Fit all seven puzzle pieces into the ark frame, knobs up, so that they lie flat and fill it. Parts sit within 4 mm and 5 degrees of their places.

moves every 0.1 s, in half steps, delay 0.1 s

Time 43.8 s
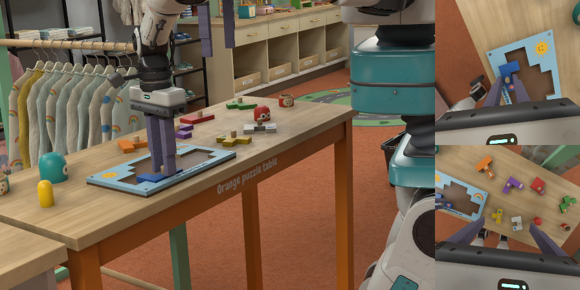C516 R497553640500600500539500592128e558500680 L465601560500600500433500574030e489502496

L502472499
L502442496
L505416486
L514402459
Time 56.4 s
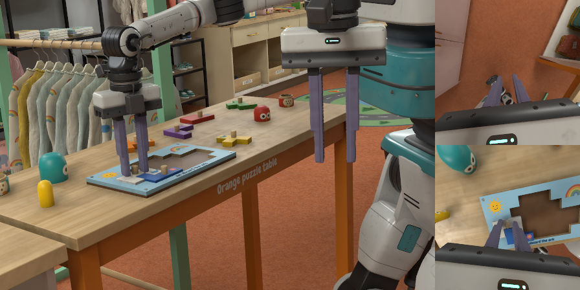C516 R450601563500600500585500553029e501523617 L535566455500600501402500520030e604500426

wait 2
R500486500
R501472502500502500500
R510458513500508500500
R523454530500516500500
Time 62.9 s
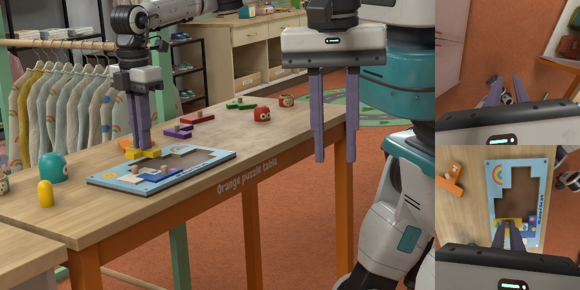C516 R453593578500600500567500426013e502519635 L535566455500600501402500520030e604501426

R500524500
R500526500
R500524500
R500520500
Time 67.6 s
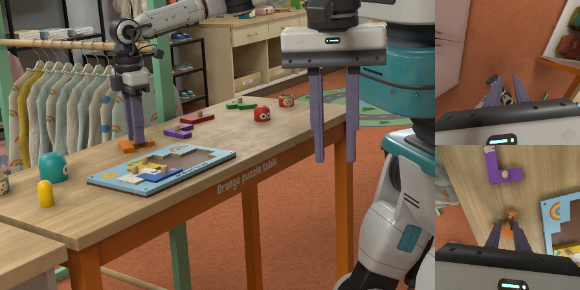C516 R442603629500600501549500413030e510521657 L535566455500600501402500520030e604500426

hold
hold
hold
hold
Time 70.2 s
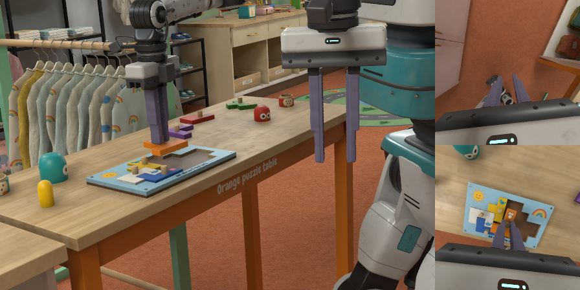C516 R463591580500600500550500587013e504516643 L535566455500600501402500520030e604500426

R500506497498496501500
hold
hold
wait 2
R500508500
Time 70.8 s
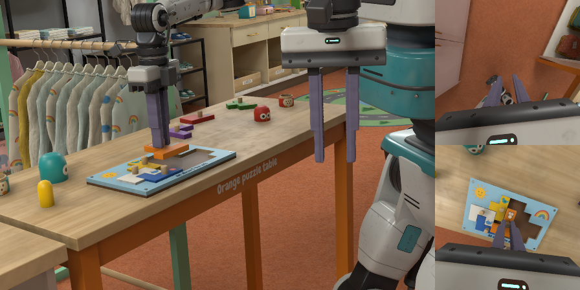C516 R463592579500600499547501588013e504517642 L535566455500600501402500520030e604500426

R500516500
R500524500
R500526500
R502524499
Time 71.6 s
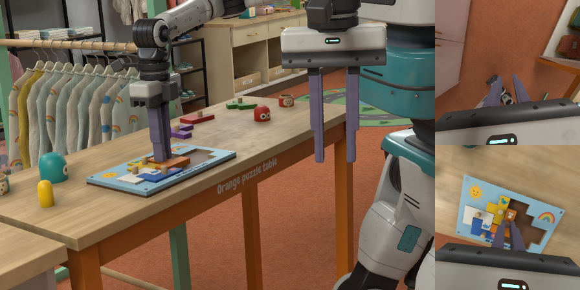C516 R463601579500600499547500588013e504521642 L535566455500600501402500520030e604500426

R500506500
hold
hold
R500502500500500500517
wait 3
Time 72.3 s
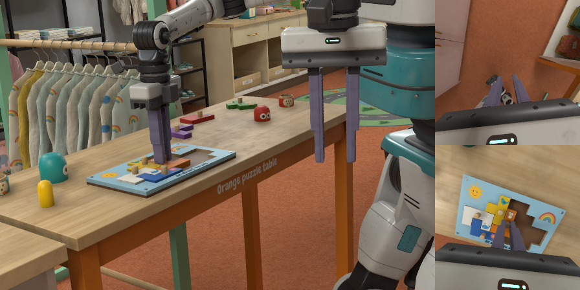C516 R463601579500600500547500588013e504521641 L535566455500600501402500520030e604500426

hold
hold
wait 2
R500486500
R501472502
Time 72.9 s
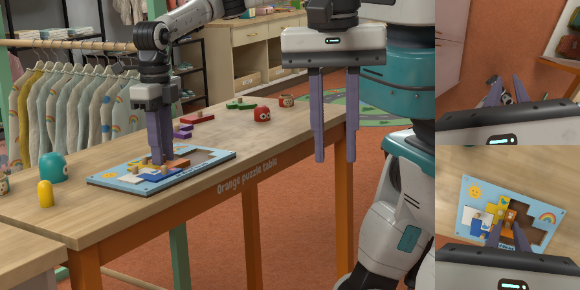C516 R463601579500600500547500588030e504522641 L535566455500600501402500520030e604500426

R504458515500504500500
R510454533500508500500
R520468565500516500500
R531488595502524499500
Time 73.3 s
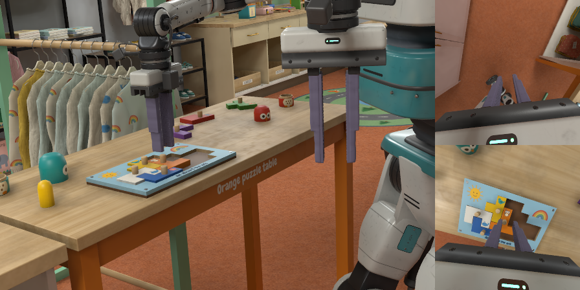C516 R464593583500600500549500587030e505518646 L535566455500600501402500520030e604500426

R535498614502528499500
R538500620499528498500
R539502622499528498500
R539502622502530499500
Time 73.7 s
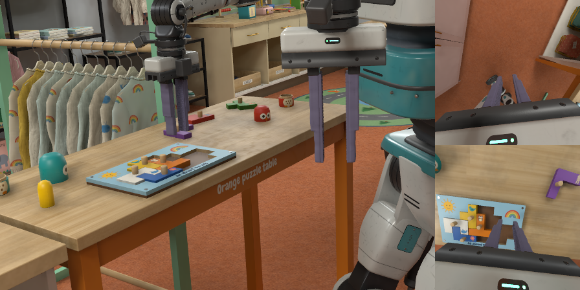C516 R471592606499600499565501576030e516516667 L535566455500600501402500520030e604500426

R539500622502530499500
R539500622502530499500
R539500622502528499500
R537500623502528499500
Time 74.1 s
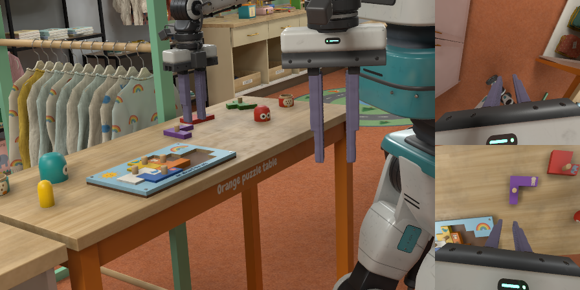C516 R480592633499600500581501559030e535515684 L535566455500600501402500520030e604500426

R536500621500530500500
R538500620500530500500
R539500622502528499500
R537500623502530499500
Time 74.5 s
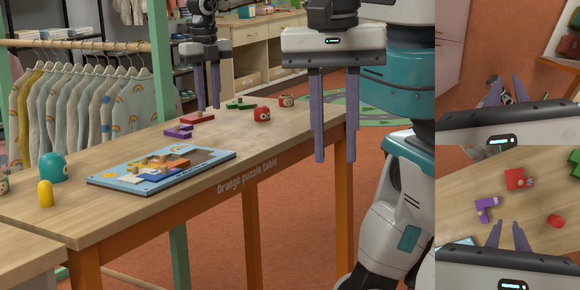C516 R488592659499600499592501540030e555513694 L535566455500600501402500520030e604500426

R539500622502530499500
R539500622500528500500e561496511
R537500623500528500500e555502508
R538500620500530500500
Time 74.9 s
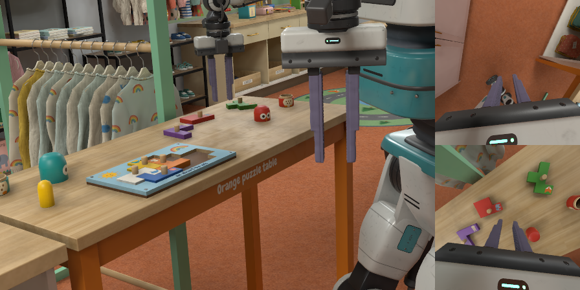C516 R497592686500600500598500519030e570510697 L535566455500600501402500520030e604501426

R537502616502528499500
R533504608502526499500
R526512586503522500500
R519522564503516500500
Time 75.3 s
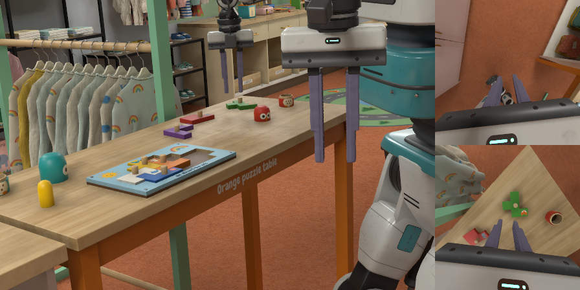C516 R505592711500600499600500497030e577510698 L535566455500600501402500520030e604500426

R511522540
R505516519502504499500
hold
R500502500
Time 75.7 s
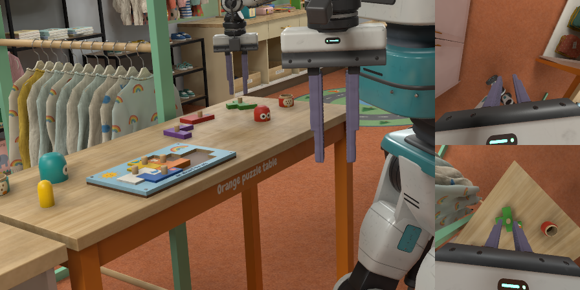C516 R508596721500600500599500489030e577509698 L535566455500600501402500520030e604500426

hold
hold
hold
R500512500
R503524500
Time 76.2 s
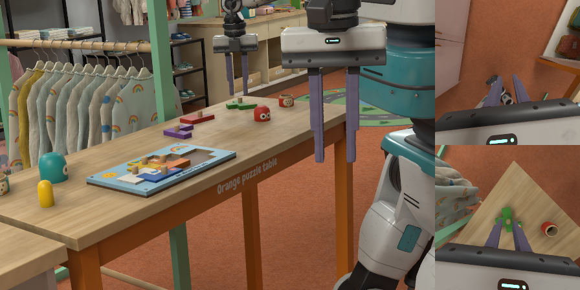C516 R508597721500600500599500489030e577509698 L535566455500600501402500520030e604500426

R503528500
R501524502
R501514502
R500506500
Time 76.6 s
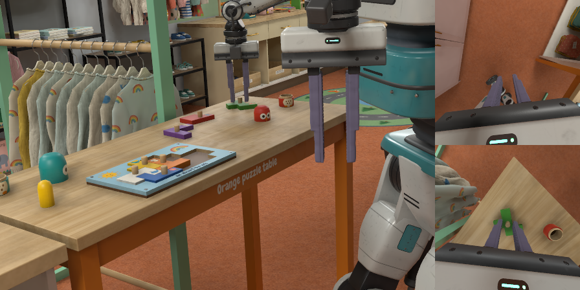C516 R509602721500600500599500489030e575510698 L535566455500600501402500520030e604500426

R500502500498500501500
hold
R500500500
R500500500500500500471
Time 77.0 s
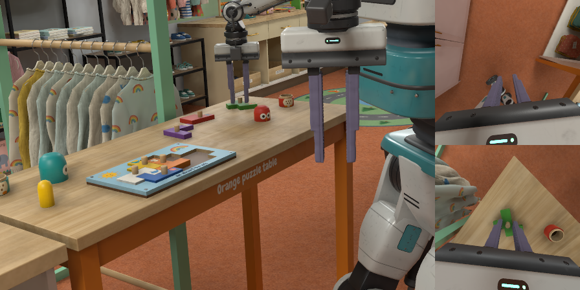C516 R509603721500600500599500489030e575510698 L535566455500600501402500520030e604500426

hold
hold
hold
hold
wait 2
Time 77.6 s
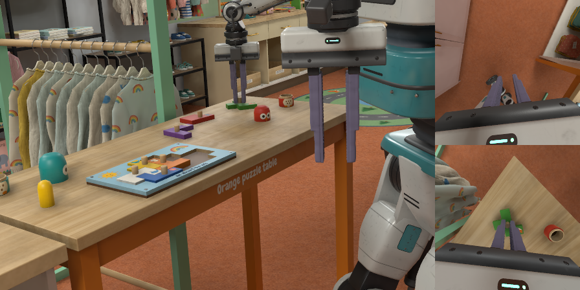C516 R509603721500600500599500489012e575510698 L535566455500600501402500520030e604500426

hold
R500486500e508506501
R499468496500502500500
R494444482500510500500
R486430463500520500500
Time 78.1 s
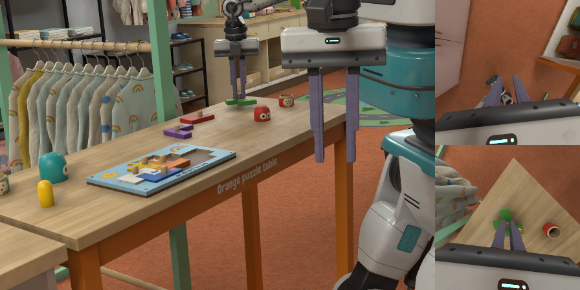C516 R508598721500600500599500487012e577510698 L535566455500600501402500520030e604500426

R475446428500538500500
R466472400500554500500
R459490382499562498500
R457498376499566498500
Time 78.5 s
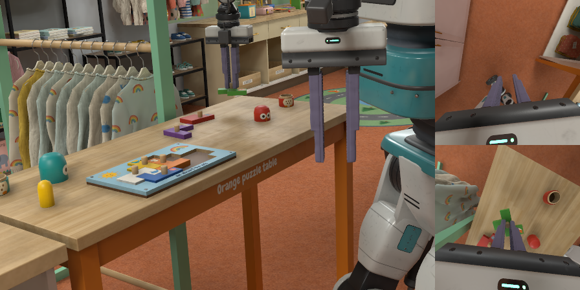C516 R502588704499600501590501457012e577509698 L535566455500600501402500520030e604500426

R456502375497568500500
R456502375498568501500
R459500375498568501500
R457500376498568501500
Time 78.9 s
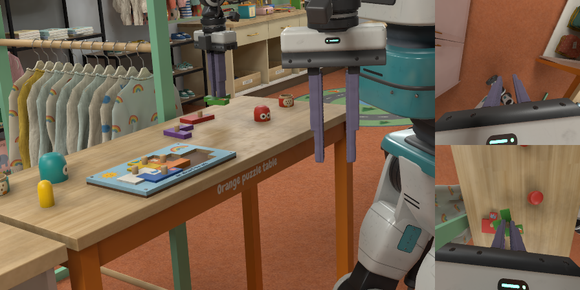C516 R491588673500600500553501415012e562511696 L535566455500600501402500520030e604500426

R457500376498568501500
R456500375500568500500e410512469
R457498376500568500500e405508460
R456498377498568501500e405506450
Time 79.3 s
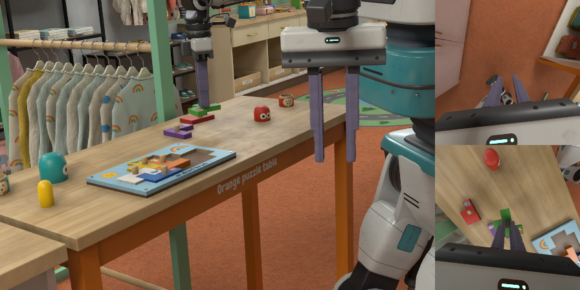C516 R483588649500600501512501401012e548513692 L535566455500600500402500520030e604500426

R457500376498568501500e409508441
R457500376498568501500e408506430
R457500376500568500500e413508421
R456498377500568500500e421510414
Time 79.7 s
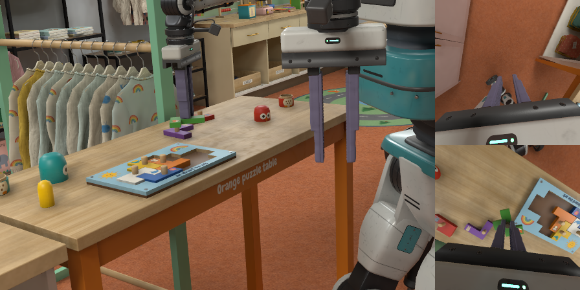C516 R473588622500600501462501407012e527515678 L535566455500600501402500520030e604501426

R458500381498566501500e430508410
R461504388500560503500e443504413
R469512408500550503500
R477518432498538501500
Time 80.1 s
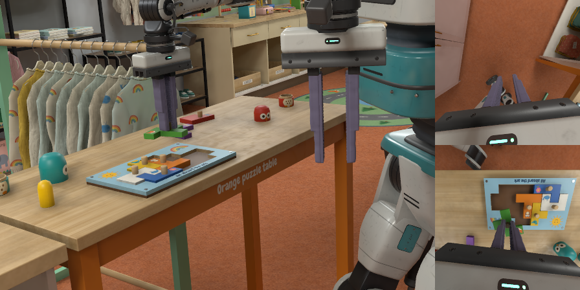C516 R465589597500600501424501434012e511516659 L535566455500600501402500520030e604500426

R487518460498522501500
R494514482498510501500
R498506494500504500500
hold
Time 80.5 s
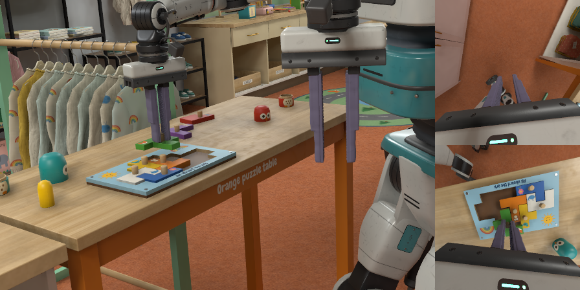C516 R462592589500600500415500447012e506518649 L535566455500600501402500520030e604500426

hold
R500500503
hold
hold
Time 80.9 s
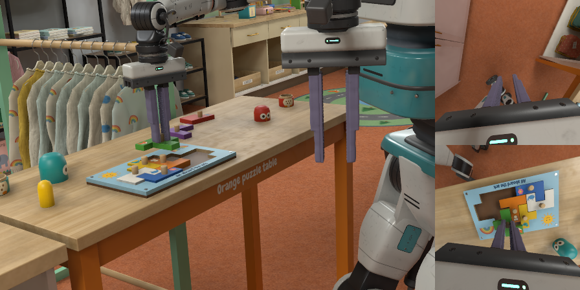C516 R462592589500600500415500447012e506518649 L535566455500600501402500520030e604500426

hold
R498508501
R498518501
R498524501
R500526500
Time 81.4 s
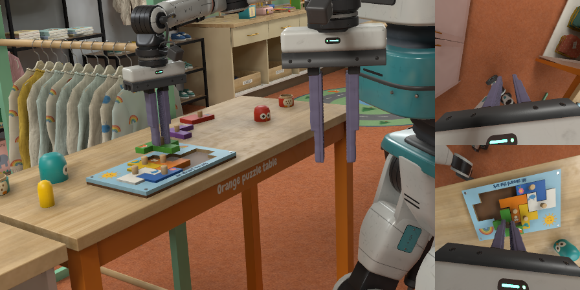C516 R462595589500600501415500447012e506519649 L535566455500600501402500520030e604500426

R500524500
R500520500
R500516500
R500512500
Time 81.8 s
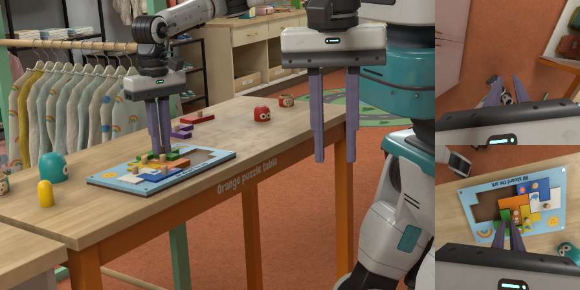C516 R462600589500600500415500447012e506521648 L535566455500600501402500520030e604500426

R500508500
R500506500
hold
hold
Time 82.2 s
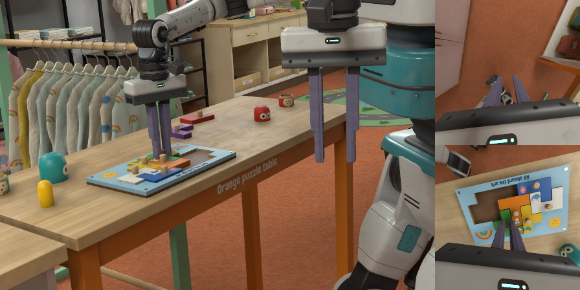C516 R462601589500600500415500447012e506522648 L535566455500600501402500520030e604500426

R500500500500500500517
hold
hold
hold
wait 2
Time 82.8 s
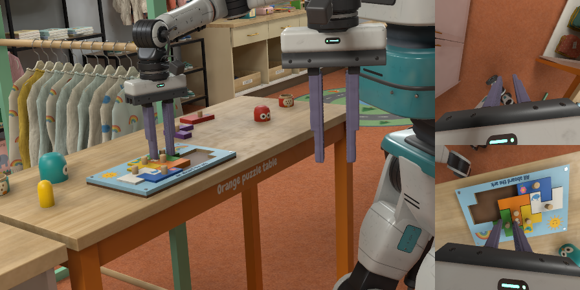C516 R462601589500600500415500447029e507522648 L535566455500600501402500520030e604500426

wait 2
R500488500
R500474500
R501458507500502500500
R502454519
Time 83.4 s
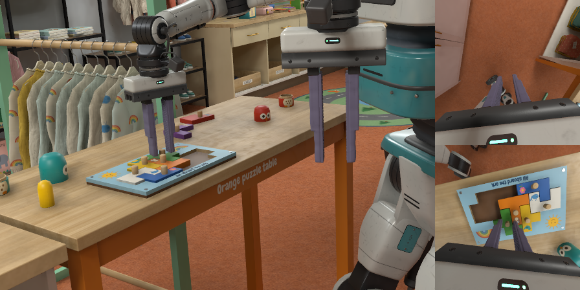C516 R462598589500600500415500447029e506521649 L535566455500600501402500520030e604500426

R504468550500504500500
R504488580500504500500
R505498608500506500500
R508500621500508500500
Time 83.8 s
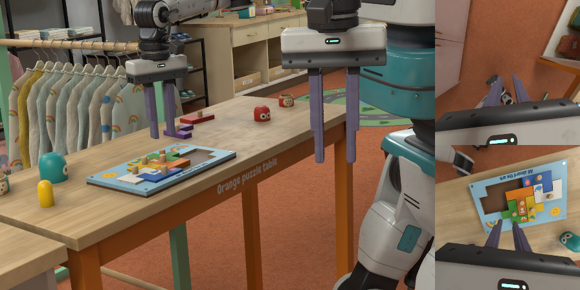C516 R462592600500600500414500449029e510518657 L535566455500600501402500520030e604500426

R508500625500508500500
R507502624500508500500
R506502619499508498500
R507504611500508497500
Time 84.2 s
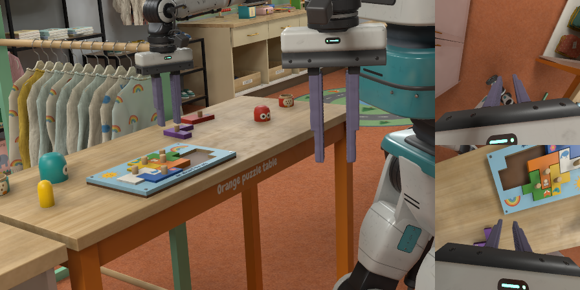C516 R464592626499600500411499454029e522517674 L535566455500600501402500520030e604500426

R506514589502506499500
R503524566501504502500
R501522537
R501514517502502499500
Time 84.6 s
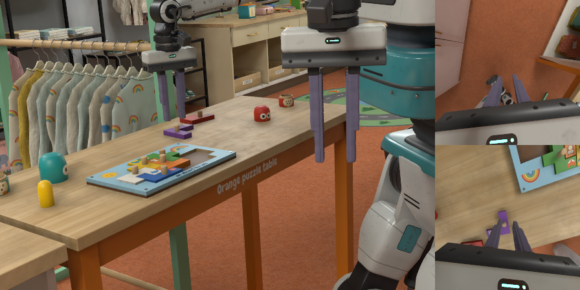C516 R465595646500600500409499458029e531517682 L535566455500600501402500520030e604500426

R499506506
hold
hold
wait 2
R500512500
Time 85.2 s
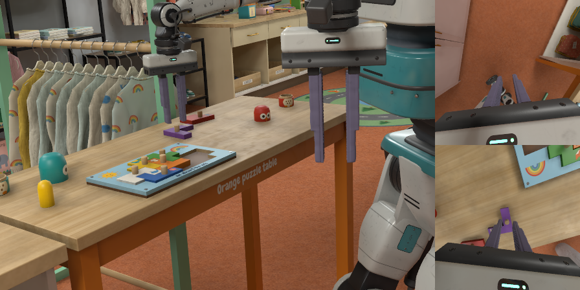C516 R465596649500600500409500459029e532518682 L535566455500600501402500520030e604500426

R501524502e500496500
R501528502e499500498
R500522500
R503516500
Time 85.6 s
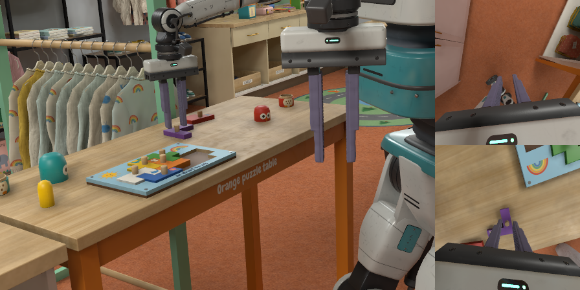C516 R465600649500600500409500459029e531518682 L535566455500600501402500520030e604500426

R500508500
hold
hold
R501500502500500500471
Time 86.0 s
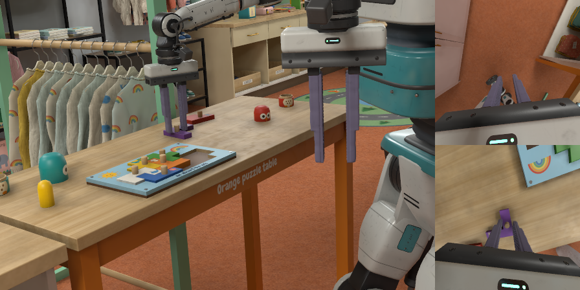C516 R466603649500600500409500459029e531518681 L535566455500600501402500520030e604500426

hold
R500500500
hold
hold
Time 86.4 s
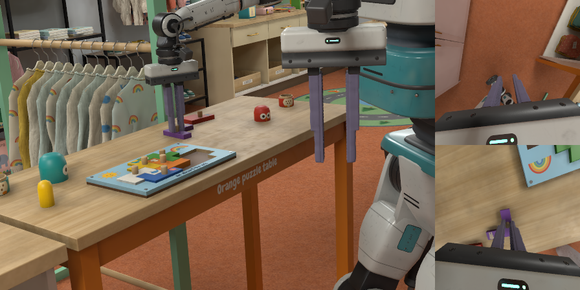C516 R466603649500600500409500459013e531518682 L535566455500600501402500520030e604500426

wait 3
R500486500
R502468499500498500500
R501444492500488500500
R504428482500472500500
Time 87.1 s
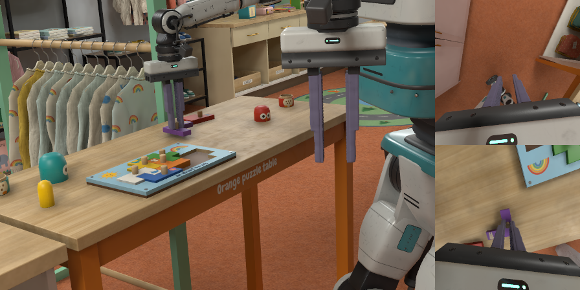C516 R466599649500600500409500459012e532518682 L535566455500600501402500520030e604500426

R507444467500450500500
R509472453500430500500
R509492443500416500500
R510498441500412500500
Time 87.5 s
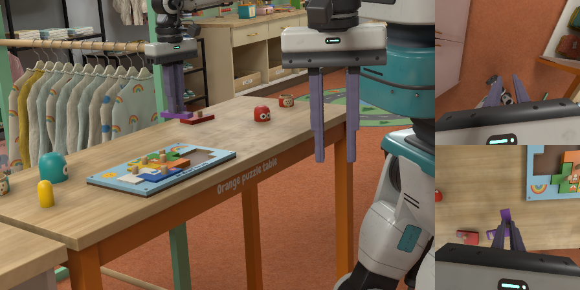C516 R467588642499600500429500429012e531515682 L535566455500600501402500520030e604500426

R513500442500412500500e479498483
R511500443500412500500e478494482
R510500441499412498500
R510500441499412498500
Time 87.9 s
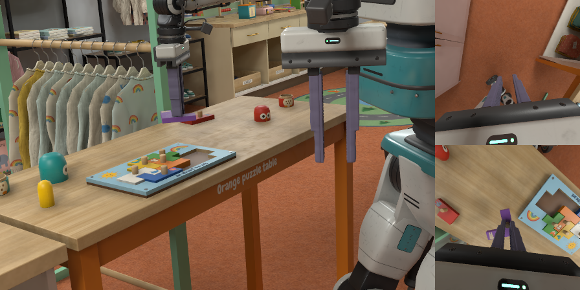C516 R469588629499600500488500401012e526515678 L535566455500600501402500520030e604500426

R512500440500412500500
R512500440500412500500
R510500441500410500500
R510500441500410500500
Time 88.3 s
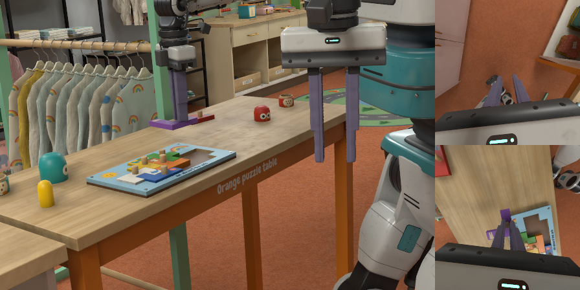C516 R472588616500600500552500415012e521516673 L535566455500600501402500520030e604500426

R510500441498412501500e475498468
R511500443498412501500e475494468 Le500500500
R511500443500412500500
R511500443500412500500
